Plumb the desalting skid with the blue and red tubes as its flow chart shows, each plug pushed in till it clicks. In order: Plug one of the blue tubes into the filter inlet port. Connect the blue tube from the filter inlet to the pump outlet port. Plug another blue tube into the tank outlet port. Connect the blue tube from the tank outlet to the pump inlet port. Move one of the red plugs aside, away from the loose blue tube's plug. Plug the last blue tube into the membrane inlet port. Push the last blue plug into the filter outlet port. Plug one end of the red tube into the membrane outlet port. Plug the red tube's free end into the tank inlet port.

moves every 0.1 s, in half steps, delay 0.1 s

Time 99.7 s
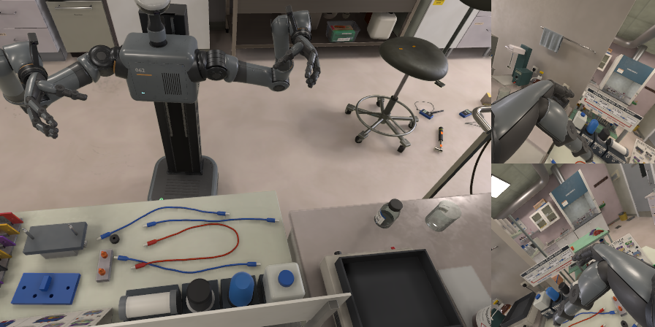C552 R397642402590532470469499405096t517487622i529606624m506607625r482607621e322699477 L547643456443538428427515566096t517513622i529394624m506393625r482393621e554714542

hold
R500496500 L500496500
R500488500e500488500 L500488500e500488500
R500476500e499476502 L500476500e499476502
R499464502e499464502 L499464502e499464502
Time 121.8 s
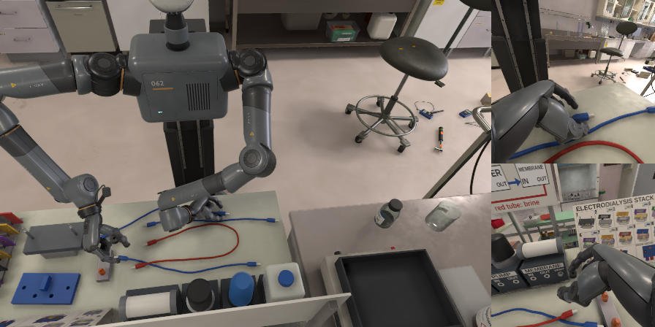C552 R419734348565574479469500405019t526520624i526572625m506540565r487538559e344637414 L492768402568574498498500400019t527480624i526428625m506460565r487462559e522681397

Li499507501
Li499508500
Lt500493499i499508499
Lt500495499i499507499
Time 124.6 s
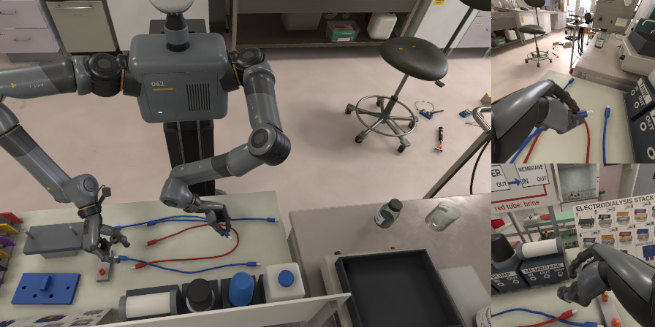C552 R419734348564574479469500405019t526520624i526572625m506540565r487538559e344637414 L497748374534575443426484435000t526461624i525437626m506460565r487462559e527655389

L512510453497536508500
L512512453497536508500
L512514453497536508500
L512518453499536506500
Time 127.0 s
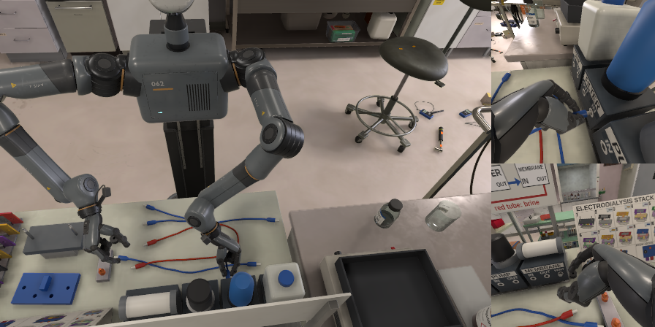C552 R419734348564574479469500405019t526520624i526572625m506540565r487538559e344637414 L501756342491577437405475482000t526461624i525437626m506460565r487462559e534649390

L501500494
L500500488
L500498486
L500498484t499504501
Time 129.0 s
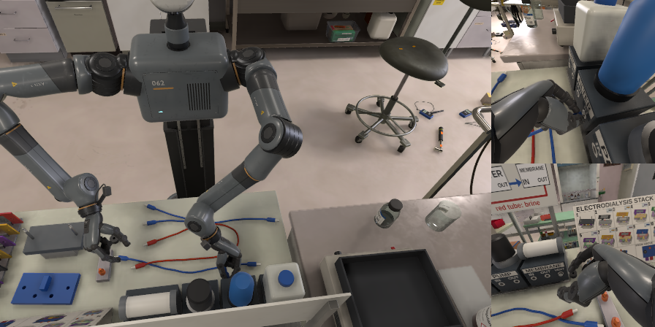C552 R419733348564574479469500405019t526520624i526572625m506540565r487538559e344637414 L501755338492578438405475482000t526461623i525439625m506460565r487462559e533649390

L498498502t498504502
L498500502t497504502
L496500501t497502501
Lt498499500
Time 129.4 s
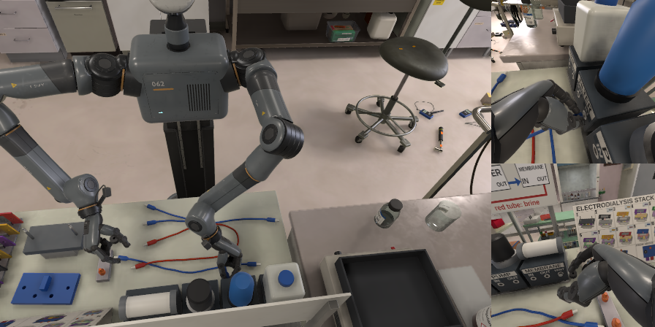C552 R419734348564574479469500405019t526520624i526572625m506540565r487538559e344637414 L502755338492578437405475482000t524466625i525441625m506460565r487462559e534649390

Lt500497499
Lt502506499i501492500
Lt506507497i501493500
Lt505509497i501493500
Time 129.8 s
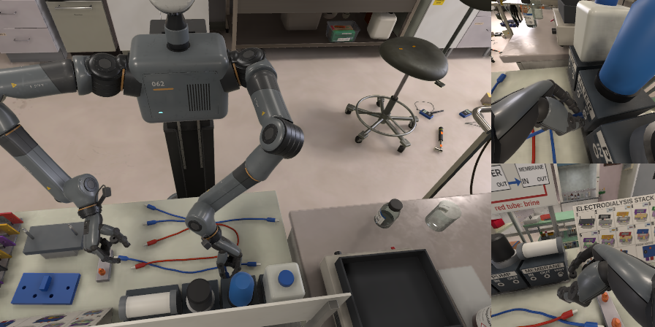C552 R419734348564574479469500405019t526520624i526572625m506540565r487538559e344637414 L501755338491577437405475482002t524468625i525437625m506460565r487462559e534649390

Lt501509499i501494500
R502500500 Lt498505501i500497500
L504500501i500499500
Li500501500
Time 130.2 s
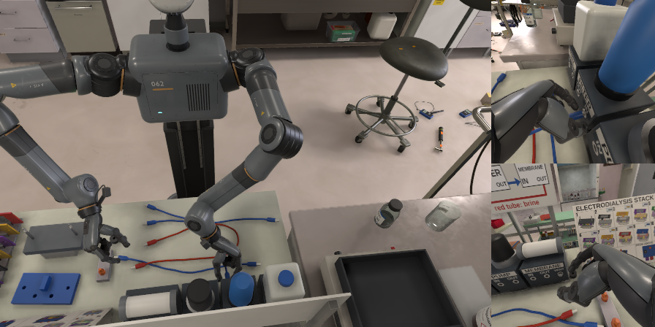C552 R419734348564574479469500405019t526520624i526572625m506540565r487538559e344637414 L501755338491577437405475483015t527476623i526431625m506460565r487462559e534649390

hold
hold
hold
L499510520t500499500
L501520534e496506499
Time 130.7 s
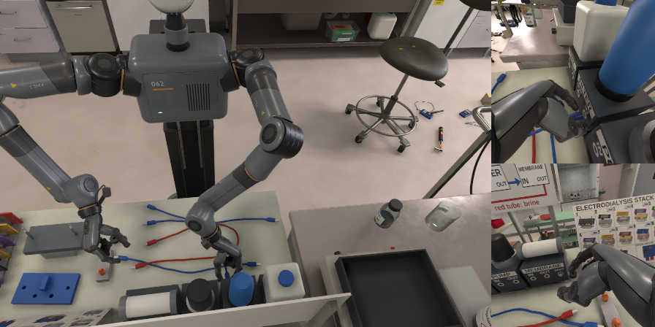C552 R419734348564574479469500405019t526520624i526572625m506540565r487538559e344637414 L501755339491577437405475482014t526476624i525432625m506460565r487462559e534649390

L500516526
hold
hold
L500500500
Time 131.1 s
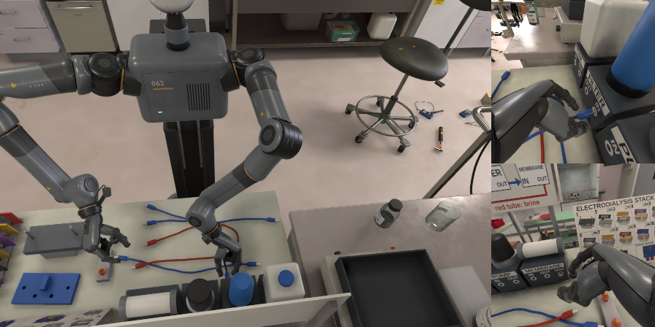C552 R419734348564574479469500405019t526520624i526572625m506540565r487538559e344637414 L501758343491577437405475483013t526476624i525432625m506460565r487462559e533650390

Lt499494501i499507500
Lt499487501i499513497
Lt499488500i499514496
Lt500491499i499514495
Lt500488497i499514494
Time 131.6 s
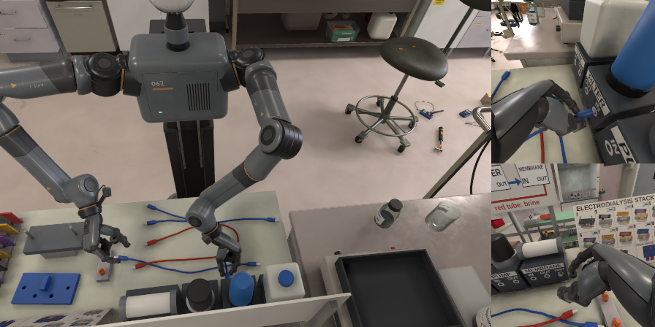C552 R419734348564574479469500405019t526520624i526572625m506540565r487538559e344637414 L501758343491577437405475482001t525468625i525441623m506460565r487462559e533650390

Lt501483495i499514493
Lt501479493i499514493
Lt502476492i499514493
Lt503474491
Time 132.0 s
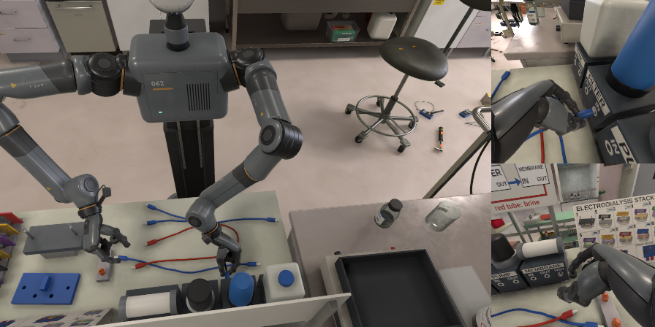C552 R419734348564574479469500405019t526520624i526572625m506540565r487538559e344637414 L501758343491577437405475483000t524467625i524444622m506460565r487462559e533650390

Lt504473490
hold
R500500500
hold
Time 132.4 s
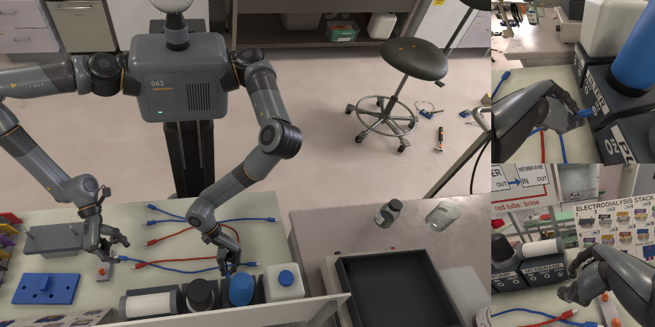C552 R419734348565574479469500405019t526520624i526572625m506540565r487538559e344637414 L501758343491577437405475483000t524464625i525442623m506460565r487462559e533650390

hold
L501498492
L502496486
L503494480
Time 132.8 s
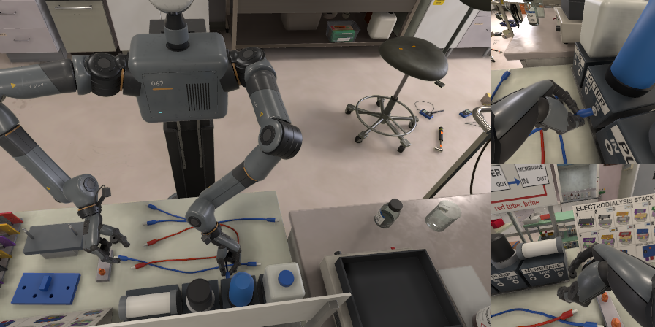C552 R419734348565574479469500405019t526520624i526572625m506540565r487538559e344637414 L501758343491578438405475483000t524464625i525441623m506460565r487462559e533650390

L505496476
L504496474t502499500
R501502496 L504496474t504498499
L502498474t507496498
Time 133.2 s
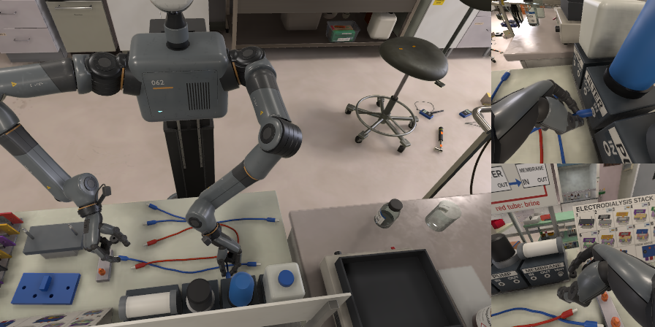C552 R419733349565574479469500405019t526520624i526572625m506540565r487538559e344637414 L502757342491578438405475482000t522465625i525442623m506460565r487462559e533650390

L500500474t509488496
Lt509482493
L497498475t509476491
hold
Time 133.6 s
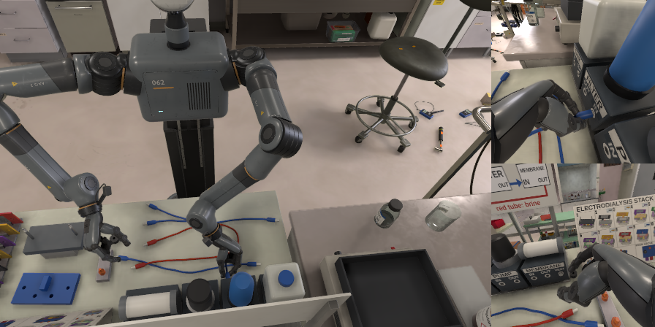C552 R419733349564574479469500405019t526520624i526572625m506540565r487538559e344637414 L502758342491578438405475482000t525469625i524446621m506460565r487462559e533650390

hold
hold
hold
L503498476
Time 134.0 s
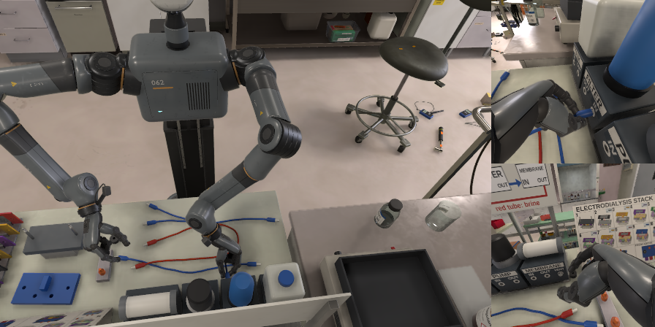C552 R419733349565574479469500405019t526520624i526572625m506540565r487538559e344637414 L502758342491578438405475482000t526467624i524444621m506460565r487462559e533650390

L505500476
L507500477
L510500473
R503502494 L510500473
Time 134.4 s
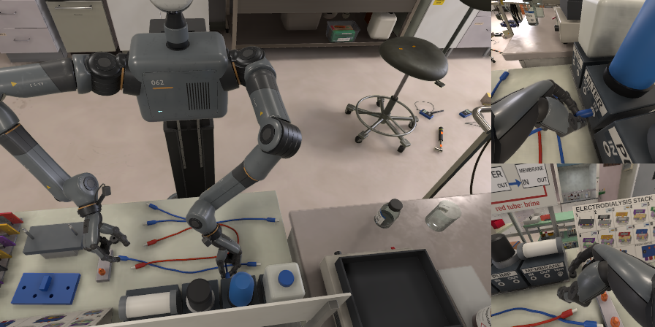C552 R418733349565573479469500405019t526520624i526572625m506540565r487538559e344637414 L502758342491578438405475483000t527467624i524444621m506460565r487462559e533650390

hold
Lt497494500
L505498476t495490500
L503498478t495485498
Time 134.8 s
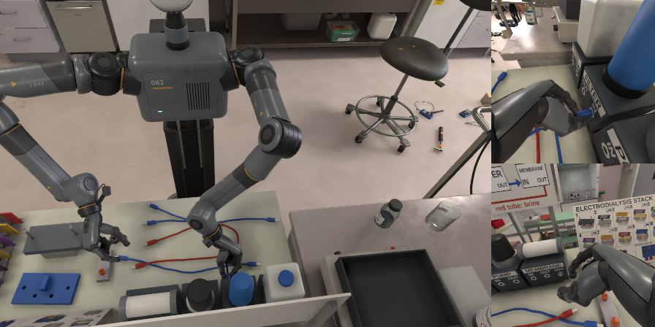C552 R418733349565573479469500405019t526520624i526572625m506540565r487538559e344637414 L502758341491578438405475483000t526468625i524444621m506460565r487462559e533650390

Lt497478495
Lt501473491
L498496482t503476492
L500496484
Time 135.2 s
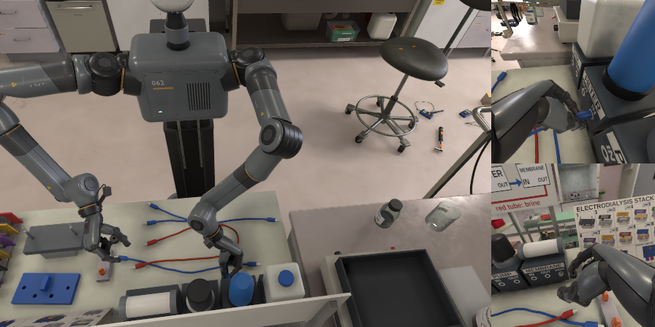C552 R419733348564574479469500405019t526520624i526572625m506540565r487538559e344637414 L503758341491578438405475482000t521468626i524446621m506460565r487462559e533650390

R501502496 L503498492
L502498502
R500502498 L501498506
L501498506
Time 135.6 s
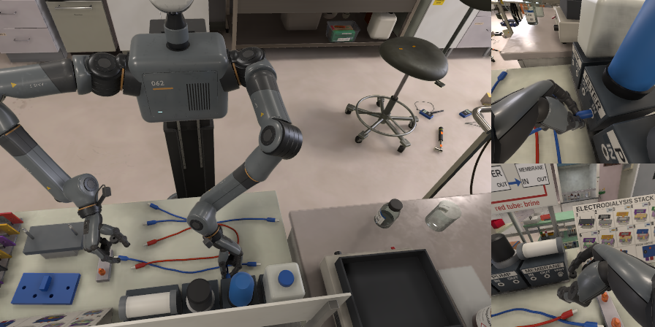C552 R419734348564574479469500405019t526520624i526572625m506540565r487538559e344637414 L502758341491577437405475482000t523467626i524445621m506460565r487462559e534650390

L501498506
Lt503493497
R502498502 Lt504491495i499512495
Lt505490495
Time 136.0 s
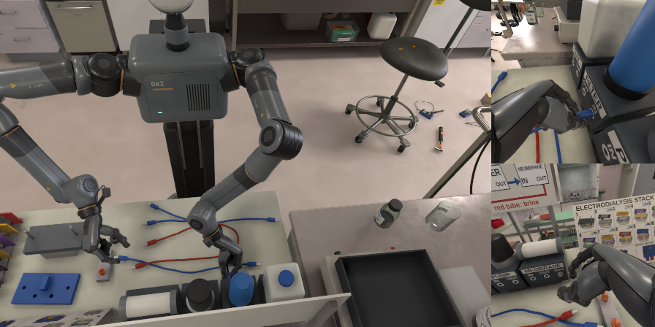C552 R419734348564574479469500405019t526520624i526572625m506540565r487538559e344637414 L503758341491577437405475482000t524468626i524446621m506460565r487462559e534650390

Lt503491495i500501500
Lt503515498i501493500
Lt503518498
Lt502522499i501493500
